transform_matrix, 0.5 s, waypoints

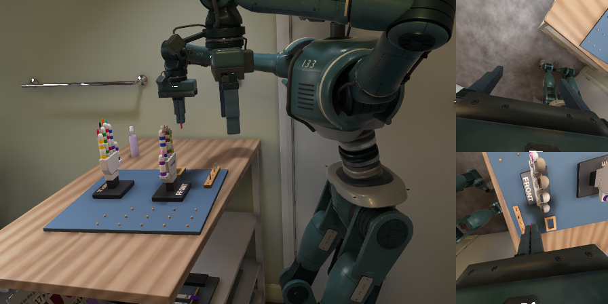R 459 -191 239, 0 0 -100, 97 -26 0, 1. L 352 386 373, 0 0 -100, 0 -100 0, 110. Base. Camera 409 1105 552, -7 -95 -32, -99 9 -7
right matrix: 0.261 0.965 0.004 0.459 0.965 -0.261 -0.002 -0.191 0.000 0.005 -1.000 0.239; gripper: 0.001
left matrix: 1.000 0.001 0.001 0.352 0.001 -1.000 0.001 0.386 0.001 -0.001 -1.000 0.373; gripper: 0.110
base: 0.000 0.000 0.000

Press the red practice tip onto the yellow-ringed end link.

right matrix: 0.253 0.967 0.005 0.494 0.967 -0.253 -0.001 -0.171 0.000 0.005 -1.000 0.271; gripper: 0.000
left matrix: 1.000 0.001 0.001 0.352 0.001 -1.000 0.000 0.386 0.001 0.000 -1.000 0.373
